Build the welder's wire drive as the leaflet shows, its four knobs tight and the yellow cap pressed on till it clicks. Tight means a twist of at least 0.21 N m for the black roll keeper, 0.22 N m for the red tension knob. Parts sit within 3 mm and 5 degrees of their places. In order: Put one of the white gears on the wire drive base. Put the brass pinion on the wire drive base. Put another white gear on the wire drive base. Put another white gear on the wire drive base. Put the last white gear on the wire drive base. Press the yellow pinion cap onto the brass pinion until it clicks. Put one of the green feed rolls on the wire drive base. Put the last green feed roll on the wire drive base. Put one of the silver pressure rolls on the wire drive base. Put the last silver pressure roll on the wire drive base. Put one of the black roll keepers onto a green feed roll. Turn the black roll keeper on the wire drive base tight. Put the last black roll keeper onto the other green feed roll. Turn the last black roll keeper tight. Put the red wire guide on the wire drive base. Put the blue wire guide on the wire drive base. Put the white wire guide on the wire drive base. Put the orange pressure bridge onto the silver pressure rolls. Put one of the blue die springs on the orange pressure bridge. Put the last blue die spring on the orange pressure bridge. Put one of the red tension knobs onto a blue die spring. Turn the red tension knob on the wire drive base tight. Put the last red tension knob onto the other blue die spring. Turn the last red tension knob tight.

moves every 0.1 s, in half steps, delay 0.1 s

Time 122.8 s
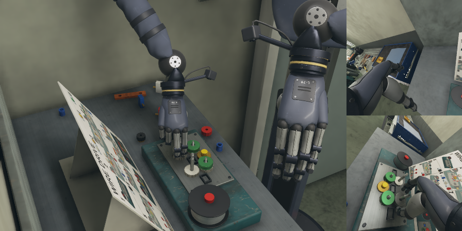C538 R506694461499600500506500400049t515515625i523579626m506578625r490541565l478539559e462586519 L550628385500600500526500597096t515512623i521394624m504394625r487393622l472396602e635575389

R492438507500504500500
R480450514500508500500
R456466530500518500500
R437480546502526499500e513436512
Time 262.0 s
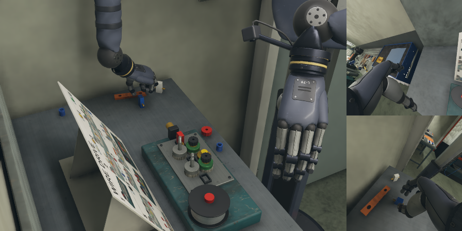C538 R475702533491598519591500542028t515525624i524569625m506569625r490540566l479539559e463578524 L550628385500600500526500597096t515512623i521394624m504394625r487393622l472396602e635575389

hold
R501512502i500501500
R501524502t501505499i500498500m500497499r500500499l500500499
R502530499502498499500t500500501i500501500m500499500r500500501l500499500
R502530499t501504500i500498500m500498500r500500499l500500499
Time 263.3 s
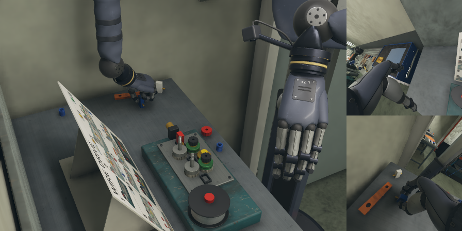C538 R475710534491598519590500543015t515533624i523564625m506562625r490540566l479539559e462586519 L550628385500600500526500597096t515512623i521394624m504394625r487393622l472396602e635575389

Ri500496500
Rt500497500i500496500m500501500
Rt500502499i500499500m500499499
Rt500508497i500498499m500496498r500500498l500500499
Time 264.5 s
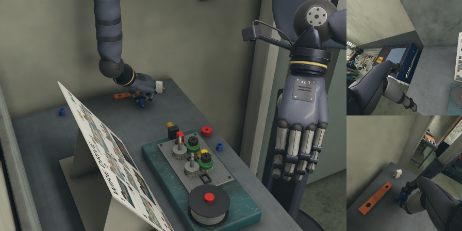C538 R475709534491598519590500543009t515535624i524560625m506559625r490540560l479540554e462586519 L550628385500600500526500597096t515512623i521394624m504394625r487393622l472396602e635575389

R501460497
R506440489l500501498
R512428476r499501498
R522424457
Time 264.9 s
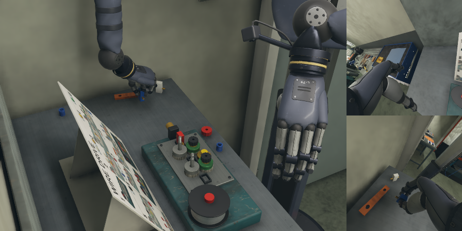C538 R476700532491598519590500543009t515535624i524560625m506559625r491541558l479540552e463579523 L550628385500600500526500597096t515512623i521394624m504394625r487393622l472396602e635575389

R532424438e517456538
R538430423r500502499l500501499e514470529
R542440415
R545450411
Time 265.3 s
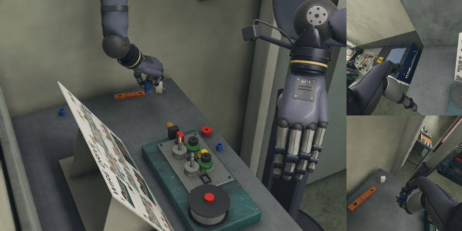C538 R482684518491598519590500543009t515535624i524560625m506559625r490543556l478541551e466569531 L550628385500600500526500597096t515512623i521394624m504394625r487393622l472396602e635574389

R547458406500500500500
R550466403
R550472403
R549478401
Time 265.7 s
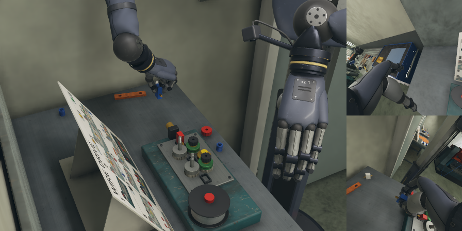C538 R491676501490598519590500543009t515535624i524560625m506559625r490543556l478542551e465572528 L550628385500600500526500597096t515512623i521394624m504394625r487393622l472396602e635574389

R551484400
R550490399
R550496399
R550502399
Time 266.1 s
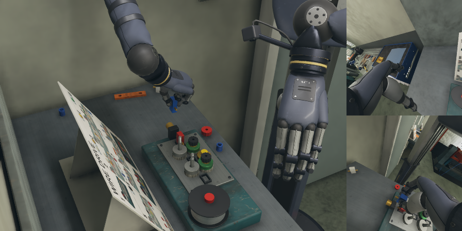C538 R503673477491598519590500543009t515535624i524560625m506559625r490543556l478542551e461583516 L550628385500600500526500597096t515512623i521394624m504394625r487393622l472396602e635574389

R551508400
R552516402
R550522403
R546532409
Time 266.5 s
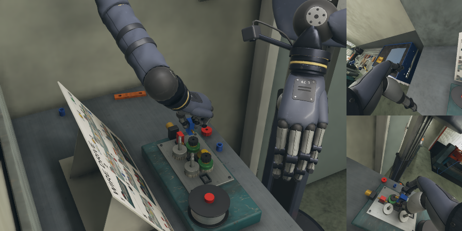C538 R514675456491598520590500543009t515535624i524560625m506559625r490543556l478542551e461596497 L550628385500600500526500597096t515512623i521394624m504394625r487393622l472396602e635574389

R541538417e526544412
R532544438
R522544457
R513538478
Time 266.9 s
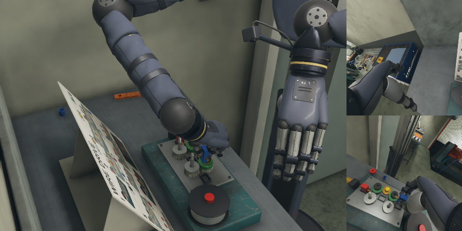C538 R522684440491598520590500543009t515535624i524560625m506559625r490543556l478542551e466607479 L550628385500600500526500597096t515512623i521394624m504394625r487393622l472396602e635574389

R506528493
R501516502t500512497i499493498m500492497
hold
R500500500
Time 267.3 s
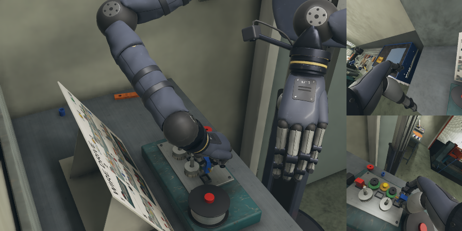C538 R523689439491598519590500543009t515535624i524560625m506559625r490543556l478542551e469610475 L550628385500600500526500597096t515512623i521394624m504394625r487393622l472396602e635574389

R502500499500498500500
Rt501514495i499495498
R500498500
hold
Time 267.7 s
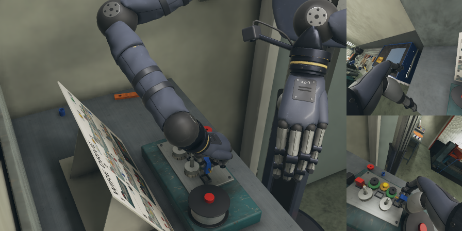C538 R523689438491598519590500544009t515535624i524559625m506559625r490543556l478542551e469611475 L550628385500600500526500597096t515512623i521394624m504394625r487393622l472396602e635574389

hold
R500500500498500501500
R500502500
R500506500499498503500
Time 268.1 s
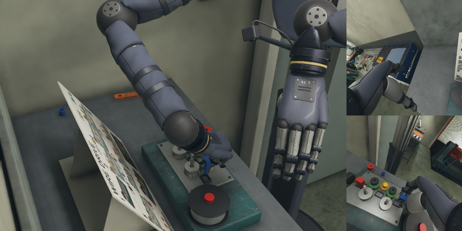C538 R523689438490598518590501544009t515535624i524560625m506559625r490543556l478542551e469610475 L550628385500600500526500597096t515512623i521394624m504394625r487393622l472396602e635574389

R500508500
R500510500500500500500
R500510500
R500510500
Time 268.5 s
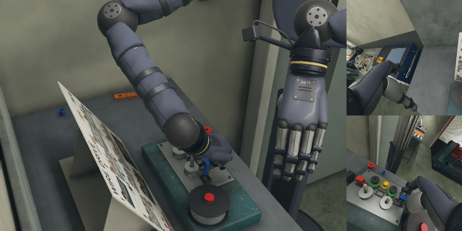C538 R523691438490598518590501544009t515535624i524560625m506559625r490543556l478542551e469611475 L550628385500600500526500597096t515512623i521394624m504394625r487393622l472396602e635574389

R500510500
R501510502
R503510501
R502510499
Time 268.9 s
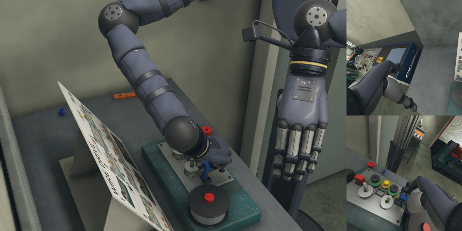C538 R523693439490598518590501544009t515535624i524560625m506559625r490543556l478542551e470612475 L550628385500600500526500597096t515512623i521394624m504394625r487393622l472396602e635574389

R500510500
R500510500
R500510500
R500510500
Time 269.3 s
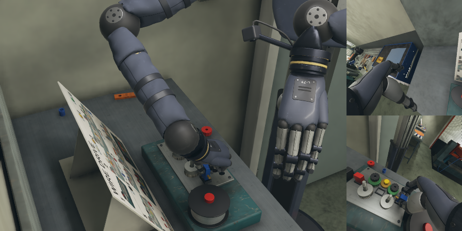C538 R523695438490598518590501544009t515535624i524560625m506559625r490543556l478542551e471613474 L550628385500600500526500597096t515512623i521394624m504394625r487393622l472396602e635574389

R500510500
R500508500
hold
hold
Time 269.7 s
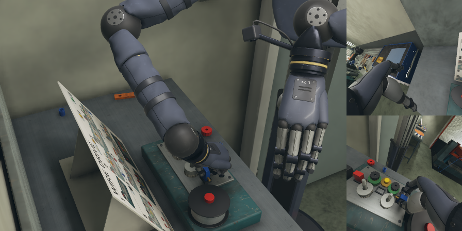C538 R523697438490598518590501544009t515535624i524560625m506559625r490543556l478542551e471614474 L550628385500600500526500597096t515512623i521394624m504394625r487393622l472396602e635574389

hold
Rt500506498i499497499m500496498
R500500500t500501500i500499500m500499500
Rt500499500i500502500m500502500
Rt500498500i500503500m500503500
